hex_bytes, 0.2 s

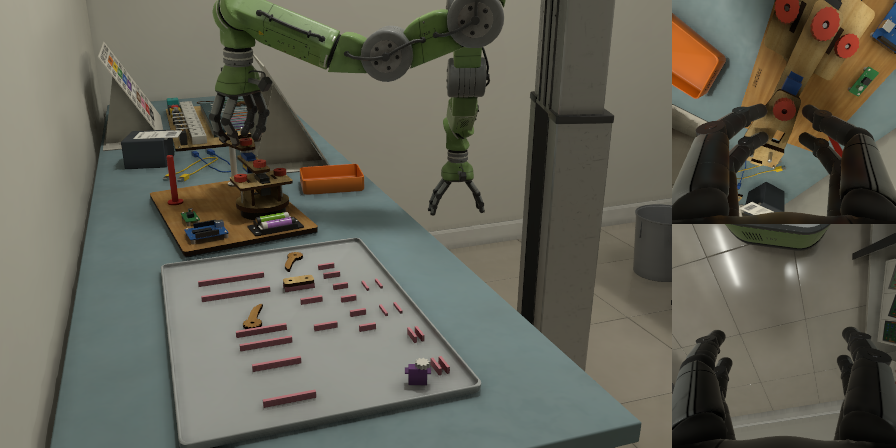R 339 716 1962, 0 100 0, -100 0 -6, 126, tips 18 -74 147, 18 74 147, -18 74 147, -18 -74 147. L -213 339 1418, -7 100 7, -68 1 -74, 38, tips 19 27 147, 18 -27 147, -18 -27 147, -18 27 147. Base. Camera 1314, -1 36 93, 100 3 0

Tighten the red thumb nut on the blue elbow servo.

8008008008008008000008008008008008008008008008008008008008148627F77727FD265B1C800800800800800800800800800800800800800800800
